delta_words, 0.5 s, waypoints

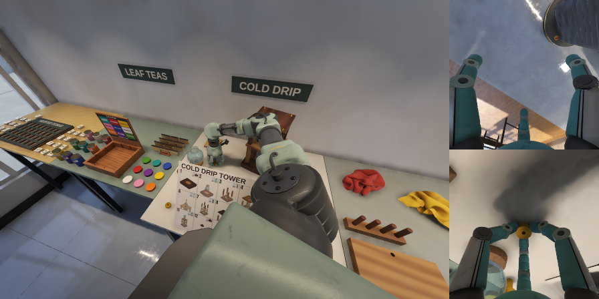R -56 678 603, 0 100 0, 16 0 -99, 23, tips 0 -21 146, 17 9 147, -16 9 147. L -354 321 -495, 0 100 0, 55 0 84, 142, tips 0 82 147, 71 -41 147, -71 -41 147. Base. Head -57 43. Camera 694, 0 69 73, 100 0 0

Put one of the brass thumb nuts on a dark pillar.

R up 13 tipaway 0 close 15t500506498i492496496m508496496 L tipaway 0 B500500500
